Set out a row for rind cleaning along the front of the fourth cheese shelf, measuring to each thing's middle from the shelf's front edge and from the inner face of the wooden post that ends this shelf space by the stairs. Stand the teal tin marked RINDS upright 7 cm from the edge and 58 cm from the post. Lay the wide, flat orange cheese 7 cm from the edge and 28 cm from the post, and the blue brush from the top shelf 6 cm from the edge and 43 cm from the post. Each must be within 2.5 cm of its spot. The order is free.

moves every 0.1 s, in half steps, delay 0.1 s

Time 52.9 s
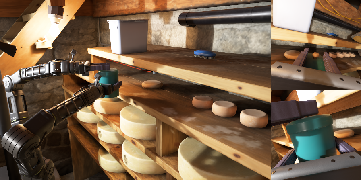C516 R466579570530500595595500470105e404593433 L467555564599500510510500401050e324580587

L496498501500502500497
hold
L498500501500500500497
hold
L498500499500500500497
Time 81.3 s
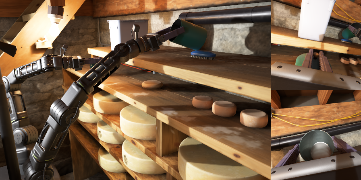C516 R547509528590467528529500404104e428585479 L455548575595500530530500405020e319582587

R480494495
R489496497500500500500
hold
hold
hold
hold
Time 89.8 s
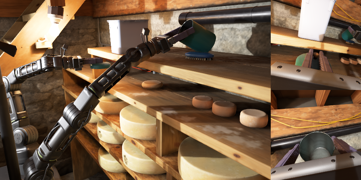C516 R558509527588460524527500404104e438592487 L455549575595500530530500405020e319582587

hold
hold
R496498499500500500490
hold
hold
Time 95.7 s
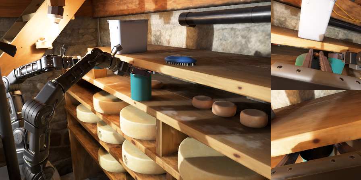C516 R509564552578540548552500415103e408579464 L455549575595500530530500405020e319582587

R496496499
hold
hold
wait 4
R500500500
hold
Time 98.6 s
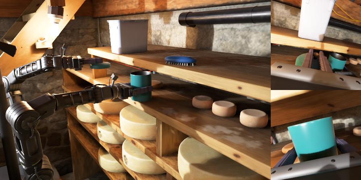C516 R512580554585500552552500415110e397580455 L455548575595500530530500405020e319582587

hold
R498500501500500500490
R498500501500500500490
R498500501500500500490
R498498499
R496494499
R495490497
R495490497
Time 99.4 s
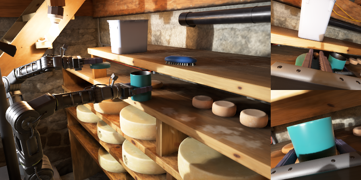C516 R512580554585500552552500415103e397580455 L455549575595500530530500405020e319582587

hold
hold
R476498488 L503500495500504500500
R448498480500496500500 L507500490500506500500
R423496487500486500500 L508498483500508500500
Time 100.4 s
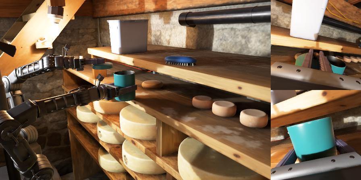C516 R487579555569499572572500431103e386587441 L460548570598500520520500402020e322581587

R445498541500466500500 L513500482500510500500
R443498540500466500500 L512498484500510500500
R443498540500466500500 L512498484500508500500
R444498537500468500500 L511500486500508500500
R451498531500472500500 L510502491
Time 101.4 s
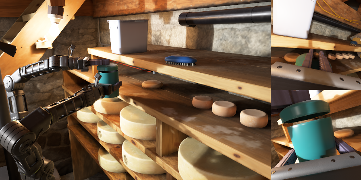C516 R466579570530500595595501470103e400591435 L466550564600500509509500400020e325580586

hold
hold
R498498499 L498502501
R496498499 L498504501
L498506501
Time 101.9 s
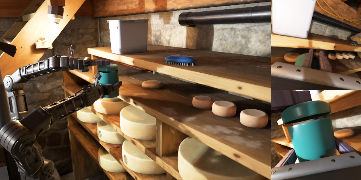C516 R466579570530500595595501470103e400591435 L466550564600500509509500400020e325580586

L498506501
L498506501
L498506501
L498510501
L498512501
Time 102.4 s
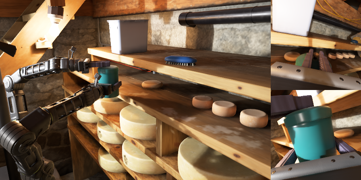C516 R466579570530500595595501470103e400591435 L467552564600500509509500400020e325580586

L498512499
L498512499
L498510501
L498506501
hold
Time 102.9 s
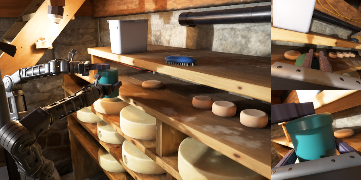C516 R465579570530500595595500470103e400591435 L466555564600500509509500400020e323581587

hold
L498504501500500500540
L498504501500500500540
L500504500500500500540
L500504500500500500540
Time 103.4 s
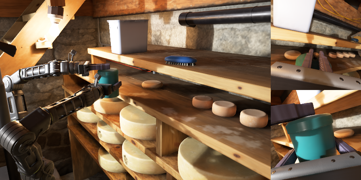C516 R465579570530500595595500470103e400591435 L466555564600500509509500400020e323581587

L500504500501500502540
L499504498501500502535
hold
hold
hold
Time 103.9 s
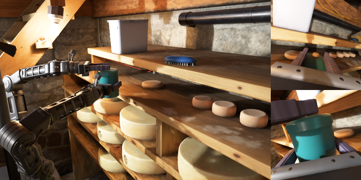C516 R465579570530500595595500470103e400591435 L466555564600500509509500400059e323581587

L499502502
R503496497502502499500
R531494493502508499500 L498496501
R565494487500516500500 L498490501
R591496482501522502500
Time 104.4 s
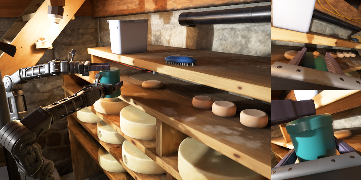C516 R472578569536499593593499464103e400590436 L467555564600500509509500400062e324580587

R598498480501528502500 L496498501500500500540
R596500478500530500500 L498498501500500500540
R597500476500532500500 L498498501499500498540
R595500476500532500500 L498498499499500498540
R593500477500532500500 L498498499500500500540
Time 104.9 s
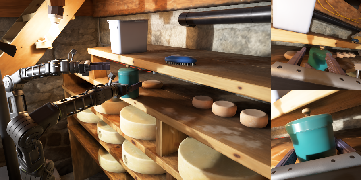C516 R497578564558500582582500442103e404587442 L467555564600500510510500400071e324580587

R588498479499528498500 L496498501500500500535
R577498480499526498500
R552500487500518500500
R527504492500510500500 L498498499
R509506495500506500500
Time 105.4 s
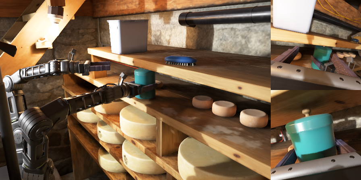C516 R517579559574500567567500426103e410585450 L467555564600500510510500400110e324580587

R500506500500502500510
R498504501
hold
hold
hold
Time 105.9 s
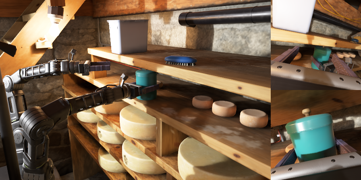C516 R518580559575500566566500425110e411584451 L467554564600500510510500400110e324580587

hold
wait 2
R478498483e484504482 L516514518501496502500
R459498466 L536532539499492504500
R450498456 L548542551499490504500
R445498456 L554548557500488506500
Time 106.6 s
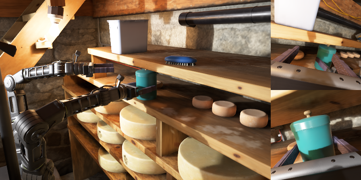C516 R513580554575500566566500425110e408586446 L472559569599502513513500401110e326580586

R448498459 L557550560500488506500
R454500463 L559552560499488504500
R464500471 L558552562497486505500
R475500480 L557550560497488505500
R487500491 L559548560499488504500
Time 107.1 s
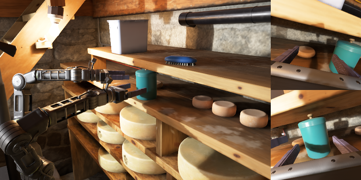C516 R501580543575499566566500425110e395591434 L490575588596509526526500403110e342578585

L560544557499488504500
L558534550499490504500
R498498501 L551524539499494502500
L538512524
L525504516500498500500
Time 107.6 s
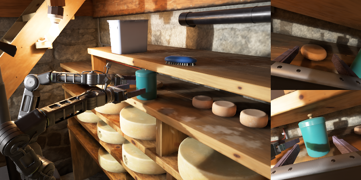C516 R501580543575500566566501425110e395591434 L505584599594512533533500406110e356580585

L512498507
hold
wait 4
L496498499
hold
hold
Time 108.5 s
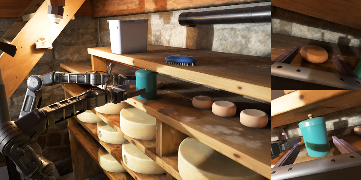C516 R501580543575500566566500425110e395591434 L508584601594512533534500406110e360581585

hold
L519498509
L542500517501500502500e547514490
L556504521
L558500521499500502500
L559500522499500502500
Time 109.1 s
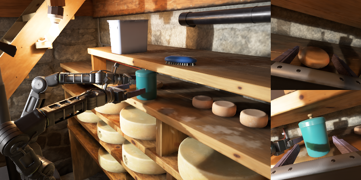C516 R501580543575500566566500425110e395591434 L516584603593513533533500406110e368584584

L556500521
L547504518499500502500
L536508515497500505500
L524510512498500507500
L517512508497500505500
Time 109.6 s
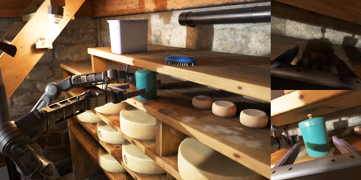C516 R501580543575500566566500425110e395591434 L531586609593518533534500406110e385594585

L506508505499500502500
hold
hold
L471502508500498500500
L444502516500496500500
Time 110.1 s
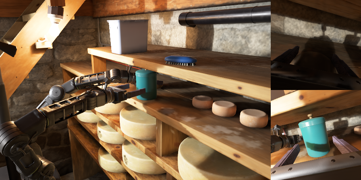C516 R501580543575500566566500425110e395591434 L533588610592521533533500406110e387595585

R494496502499500498500 L425502522501492502500
L419502523501490502500
L421502523500488500500
L423502522500488500500
L421502523501490502500
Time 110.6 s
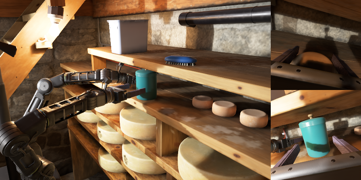C516 R501580543575499566566500425110e395591434 L516588614590520539540500408110e371586586

L419502523501490502500
L421502523500488500500
L423502522500488500500
L424502524501488502500
L426502524501490502500
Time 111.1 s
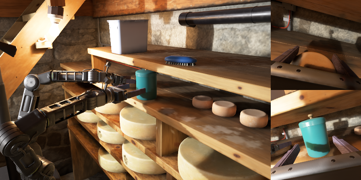C516 R501580543575499566566500425110e395591434 L494588620585520549550500413110e350580587

L439502518501492502500
L454502513501494502500
L475502507500496500500
hold
L496502501
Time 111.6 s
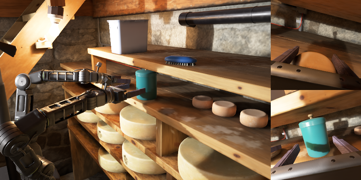C516 R500580543575499566566500425110e395591434 L482588624582520554555500416110e342579587

hold
R497496497500502500500 L496500501
R503476474500508500500 L494486500506500492500
R508454450500516500500 L484472494513498482500
R510440433498522501500 L458472477510498485500
R513432423499526502500 L433482457504496493500
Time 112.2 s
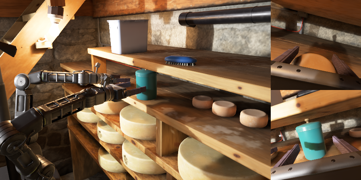C516 R502574536581500559559500419110e390591435 L480585623582511556556500417110e337579587

R514430419501526502500 L419490451501494498500
R514430419500526500500e505502494 L417494451500494500500
R514428419498528501500 L423496458501494502500
R516430418499528502500 L436496465
R516430420501528502500 L453498474498496501500
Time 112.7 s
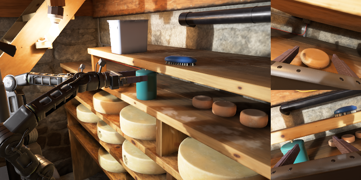C516 R506557516592502540540500408110e391591434 L461582611580508559559500419110e323581588

R517430422500528500500 L468498482498496501500
R530434425500526500500 L485500490
R543438431500524500500 L495500497
R557454452500518500500
R563472473500512500500
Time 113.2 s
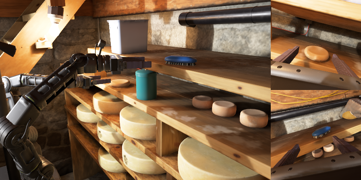C516 R516537493599503515515500401110e396585443 L453582607579509561561500421110e318582588

R554486491
R537494500
R517498501
R502498501
R498498499
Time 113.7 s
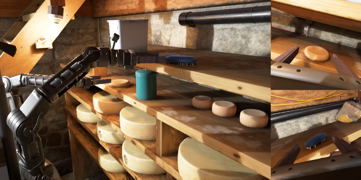C516 R527535492599504512512500401110e401583449 L453582607579509561561500421110e318582588

hold
hold
hold
L498500501
R499498502
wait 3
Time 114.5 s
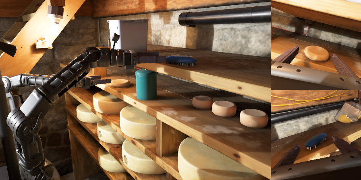C516 R527535492599503511511500401110e401583449 L453582607579509561561500421110e318582588

R518504505500508500500
R540510509500516500500
R549508511 L501500502
R547500505
R544498500
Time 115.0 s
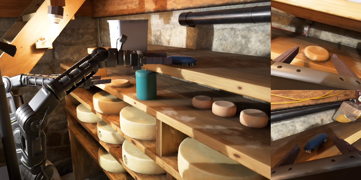C516 R537536493600504504504500400110e407581457 L454582607579509561561500421110e318582588

R541498496499502498500
R532496482
R522498467
R512498457
R512498457
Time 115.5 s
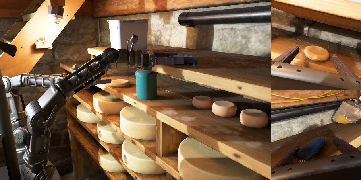C516 R545536489600503503504500400110e411581461 L454582607579509561561500421110e318582588

R525496472
R537498491
R540500501
R532498501
R516496499
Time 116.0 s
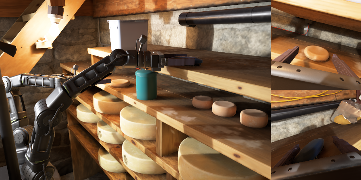C516 R554536484600503504504500400110e416581466 L454582607579509561561500421110e318582588

hold
hold
R496498501500500500460
R496500501500500500460
R498500501500500500460
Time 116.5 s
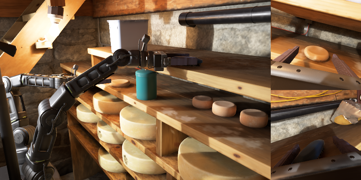C516 R555536484600503504504500400110e419582468 L454582607579509561561500421110e318582588

hold
hold
R496498501500500500460
R496498499500500500460
R496498499500500500460
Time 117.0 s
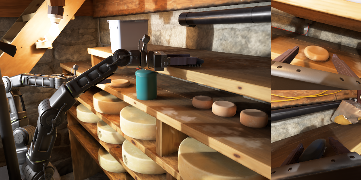C516 R555536484600503504504500400076e419582468 L454582607579509561561500421110e318582588

R498498499500500500460
R498498501500500500460
R496498501500500500460
R496498501500498500490
R496498499500498500490
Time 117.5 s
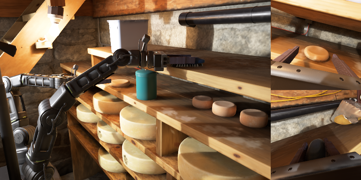C516 R555536484600504504504500400053e419582468 L454582607579509561561500421110e318582588

R494492500500500500490
R492486500
R485484500
R483484499
R487488498
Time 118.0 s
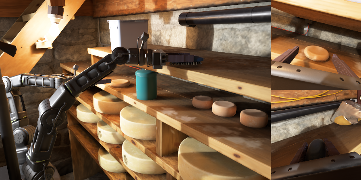C516 R553534484600504504504500400053e419582468 L454582607579509561561500421110e318582588

hold
hold
hold
R463498509499496498500
R429498514499494498500
R403494516500490500500
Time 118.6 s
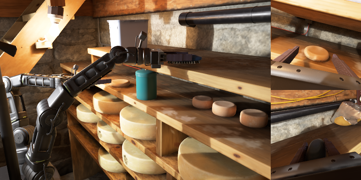C516 R549533485600503506506500400053e412581462 L454583607579509561561500421110e318582588

R395496520501490502500
R394500523501490502500
R395500524501488502500
R395502524501488502500
R396506530501488502500e460526449
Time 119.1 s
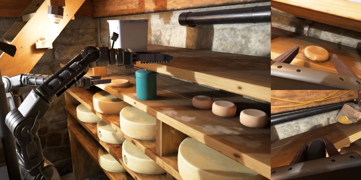C516 R521533490599503515515500401053e396585444 L454582607579509561561500421110e318582588

R404518543498486501500
R416530556498486501500
R432544568501486502500
R447554576501486502500
R459562581499486502500
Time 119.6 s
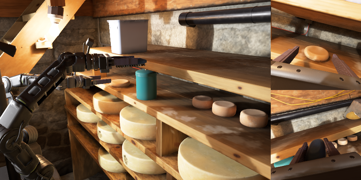C516 R498541504596502527527500404053e387591435 L453582607579509561561500421110e318582588

R468564582499486502500
R470564584500486500500
R470564582500488500500
R467562580501488502500
R468562582501486502500
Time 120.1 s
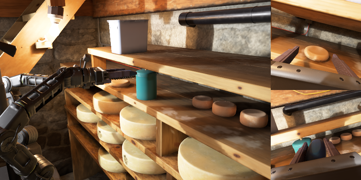C516 R489559526592503538538500408053e384591435 L453582607579509561561500421110e318582588

R469564580500486500500e509494508
R470564582498486501500
R470562582498486501500
R472562583500488500500
R484558588500488500500
